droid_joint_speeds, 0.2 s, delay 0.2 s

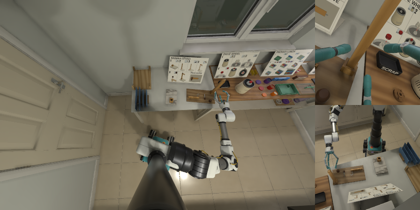R joints 11 51 -21 92 46 -13 96, 734 -433 153, 92 22 -31, 24 -97 1, 65, tips 0 -39 200, 34 19 199, -34 19 199. Torso joints 400. Base. Camera 41 8 1139, 34 13 -93, 33 -94 -1

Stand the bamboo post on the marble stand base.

[0.27, -0.10, -0.20, -0.23, 0.08, 0.02, -0.11, 0.66, 0.000, 0.016, 0.000, -0.016, -0.008, 0.000, 0.016, -0.009, 0.000, 0.000, 0.000, 0.000, 0.00]
